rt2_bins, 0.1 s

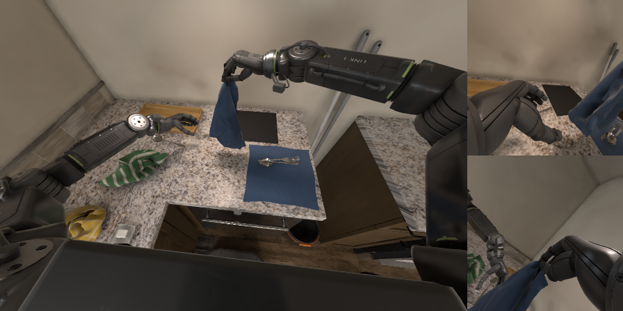R 576 70 1292, 14 63 -76, 17 74 65, 0, tips 15 45 100, 19 50 106, 2 43 104, -10 41 103, -24 42 92. L 579 219 1081, -1 -84 -54, -100 1 0, 58, tips 13 -4 105, 17 -75 106, 3 -75 105, -11 -75 102, -23 -77 91. Base. Head 6 54. Camera 127 9 1541, 58 6 -81, 10 -100 0

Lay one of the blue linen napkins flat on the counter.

0 128 128 128 128 128 128 255 128 128 128 128 128 128 128 128 128 128 128 128 128 128 128 127 119 127 128 128 128 56 128 128 128 128 128 128 128 128 128 128 128 128 128 128 128 128 128 128 128 128
